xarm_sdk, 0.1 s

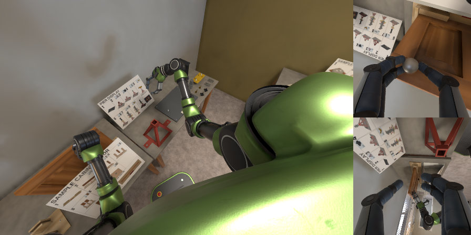R 676 -160 372, -1 63 -77, -91 -33 -27, 36, tips 0 -27 146, 12 26 146, -12 26 147. L 551 276 285, 66 3 -75, -39 86 -31, 22, tips 0 19 144, 12 -22 146, -12 -18 146. Base. Camera 93 -33 960, 45 -25 -86, -48 -88 0
right.set_servo_cartesian([675.5, -160.2, 372.3, -161.1, 35.0, -58.7])
right.set_gripper_position(243)
right.move_thumb(0.0, -27.2, 145.8)
right.move_index(11.5, 25.9, 146.3)
right.move_middle(-11.5, 25.9, 146.7)
left.set_servo_cartesian([550.6, 275.9, 284.8, -157.5, 35.4, -142.0])
left.set_gripper_position(147)
left.move_thumb(0.0, 18.9, 144.4)
left.move_index(11.5, -21.9, 146.3)
left.move_middle(-11.5, -18.2, 146.2)
base.move(0.0, 0.0, 0.0)

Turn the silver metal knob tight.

right.set_servo_cartesian([675.8, -160.6, 372.3, -161.1, 35.1, -58.7])
right.set_gripper_position(241)
right.move_thumb(0.0, -27.2, 145.9)
right.move_index(11.5, 26.4, 146.2)
right.move_middle(-11.5, 26.4, 146.6)
left.set_servo_cartesian([552.0, 273.8, 285.0, -191.3, 37.4, -162.5])
left.set_gripper_position(46)
left.move_thumb(0.0, 10.7, 141.8)
left.move_index(11.5, -14.5, 144.6)
left.move_middle(-11.5, -11.9, 144.3)
base.move(0.0, 0.1, 0.0)
